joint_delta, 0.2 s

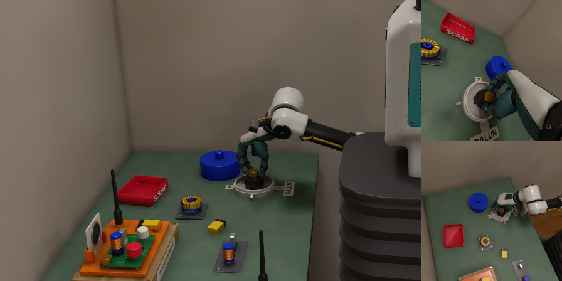R joints -5 16 117 -6 -81 37, 402 -342 55, 1 1 -100, 85 -53 0, 34, tips 15 22 124, 24 71 125, 6 71 125, -10 41 65, -21 39 59. Torso joints 397. Base. Camera 65 1303 827, 24 -89 -38, -97 -24 -6

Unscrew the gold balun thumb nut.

R574389418284396689499t500500500i500500500m500499500r500499501l500500500 B500500500
